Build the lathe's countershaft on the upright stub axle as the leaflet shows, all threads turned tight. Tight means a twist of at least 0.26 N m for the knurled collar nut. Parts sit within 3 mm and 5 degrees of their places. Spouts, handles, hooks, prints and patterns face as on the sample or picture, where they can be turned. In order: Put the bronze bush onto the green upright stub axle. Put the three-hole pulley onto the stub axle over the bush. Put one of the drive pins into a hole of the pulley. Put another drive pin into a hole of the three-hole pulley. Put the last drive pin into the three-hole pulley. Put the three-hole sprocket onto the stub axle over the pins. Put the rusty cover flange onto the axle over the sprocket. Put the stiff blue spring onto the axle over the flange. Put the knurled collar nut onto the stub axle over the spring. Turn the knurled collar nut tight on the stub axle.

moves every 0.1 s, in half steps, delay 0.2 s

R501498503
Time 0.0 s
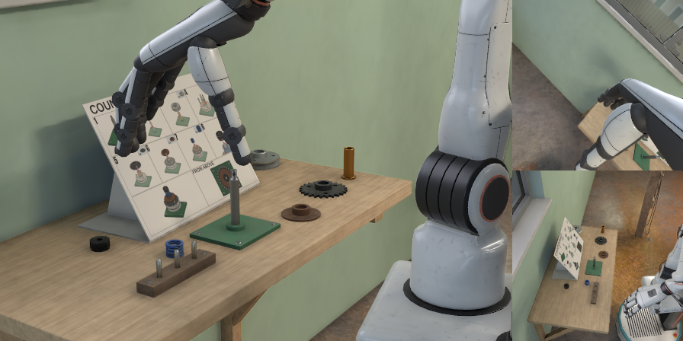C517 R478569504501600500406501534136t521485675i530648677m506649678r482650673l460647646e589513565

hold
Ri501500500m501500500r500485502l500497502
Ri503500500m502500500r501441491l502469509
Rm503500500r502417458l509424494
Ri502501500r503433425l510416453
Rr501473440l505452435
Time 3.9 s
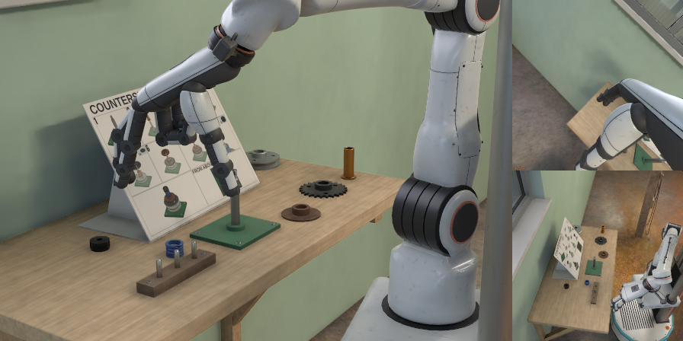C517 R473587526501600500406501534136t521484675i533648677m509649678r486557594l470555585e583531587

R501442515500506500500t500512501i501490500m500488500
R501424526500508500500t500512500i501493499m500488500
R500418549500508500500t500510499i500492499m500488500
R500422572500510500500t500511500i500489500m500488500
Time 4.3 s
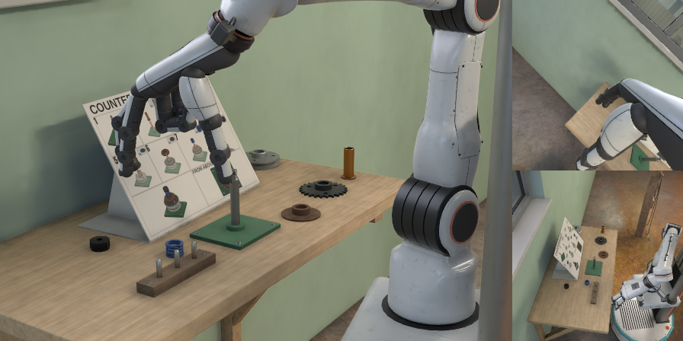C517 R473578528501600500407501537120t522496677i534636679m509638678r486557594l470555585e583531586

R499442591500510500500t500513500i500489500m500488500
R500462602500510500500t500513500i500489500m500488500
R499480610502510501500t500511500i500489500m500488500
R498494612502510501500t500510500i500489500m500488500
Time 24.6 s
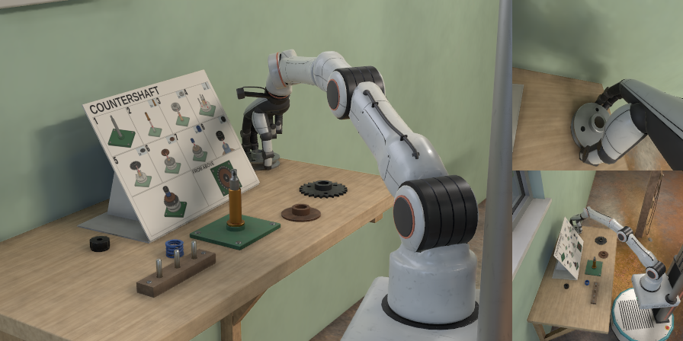C517 R498655783500600498464502593099t522506677i534626678m509627678r486557588l470557579e549584657

R506430483
R513414462502502501500t502536497r499501496l500501497
R520410439
R523422423500502500500i498482500r499501497l500501497
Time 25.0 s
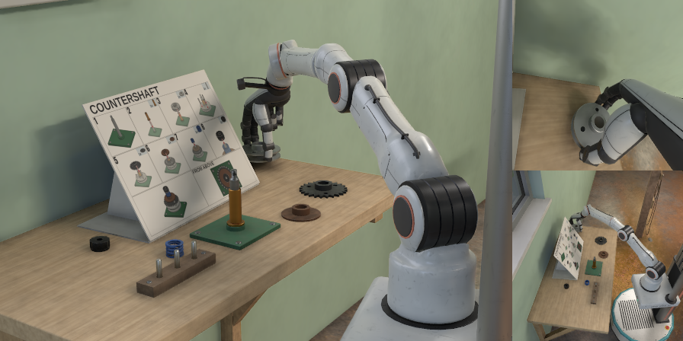C517 R499647781500600498464501593099t521506677i534626678m509627678r486558584l470558576e550580656

R527438414
R529454406498502499500r500502498l500501499
R530458404
R531462401
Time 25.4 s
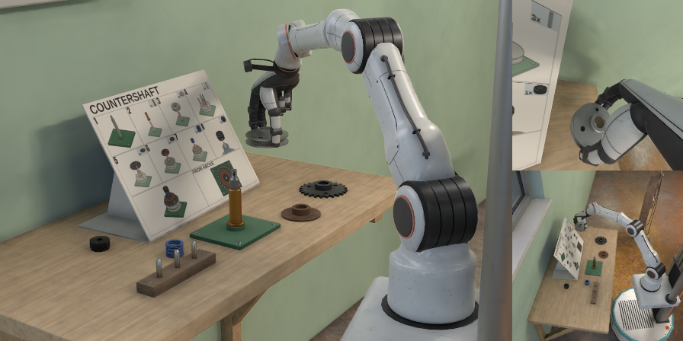C517 R506633762499600499466500594099t522506677i534626678m509627678r486559580l469559572e556553636

R530464398498502499500
R524466396
R516466395
R508468395
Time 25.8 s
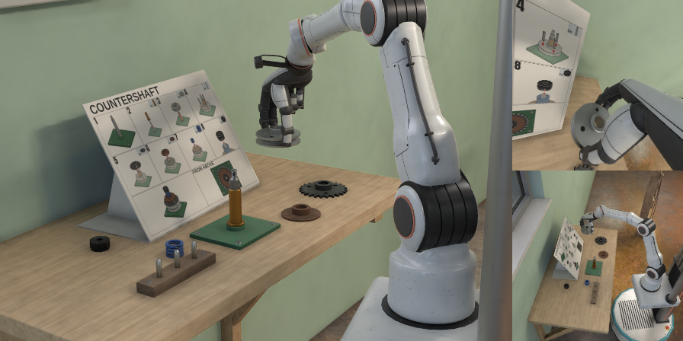C517 R512627741499600500468500595099t522506677i534626678m509627678r486560580l469560572e563539616

R501466396496502499500
R493466395
R484466397498502499500
R477466398
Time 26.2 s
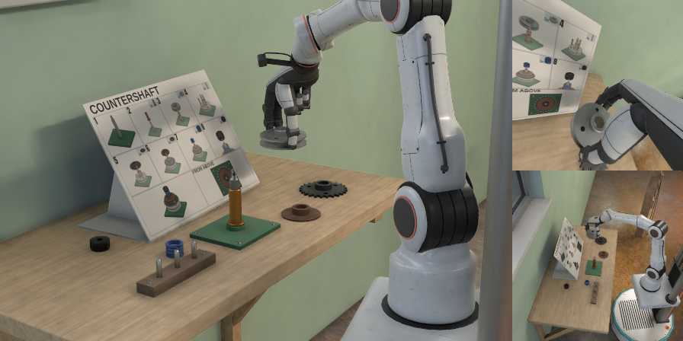C517 R513622718499600500469500595099t522506677i534626678m509627678r486560580l469560572e569532596

R470466400
R461466401496500499500
R454468403496502499500
R449468405
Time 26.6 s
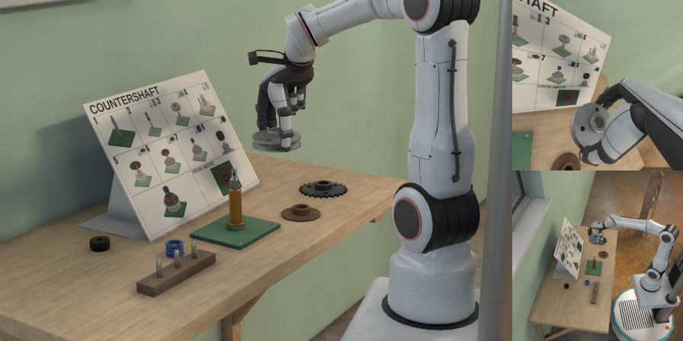C517 R508617697500600500470500595099t522506677i534626678m509627678r486560580l469560572e576531580

R446470408
R445474410497500501500
R444480408497502501500
R448490413
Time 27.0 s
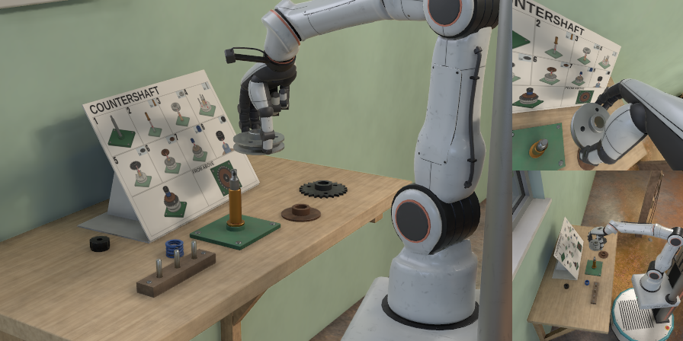C517 R497613676500600500471500596099t522506677i534626678m509627678r486560580l469560572e583532572

R454502426
R469512451
R482514474
R493508491t500536497m500481498r499501499
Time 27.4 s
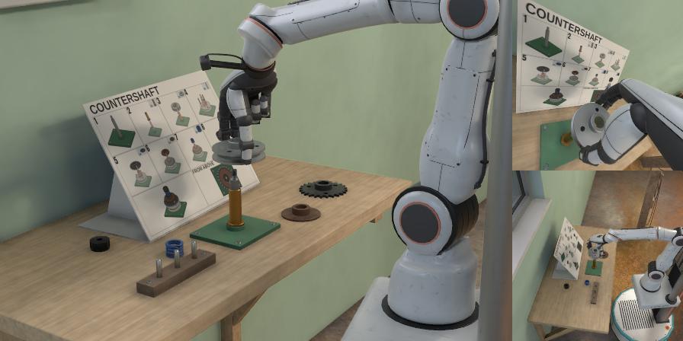C517 R489614661500600501472499596099t522506677i534626678m509626678r486560580l469560572e587532572

hold
hold
R502490501
hold
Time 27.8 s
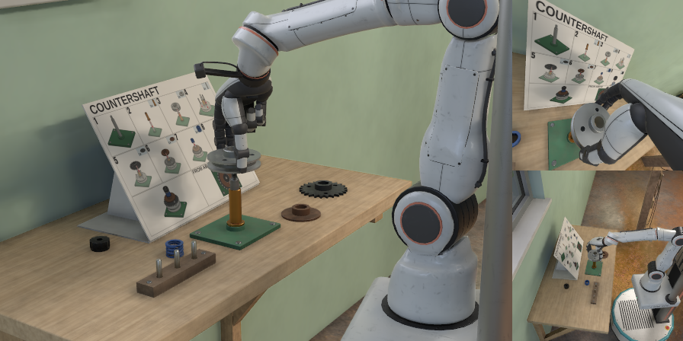C517 R487617659500600500472500596099t521506677i534626678m509627678r485561579l469560572e586532573

hold
R500492500500502500500
R501492503
hold
hold
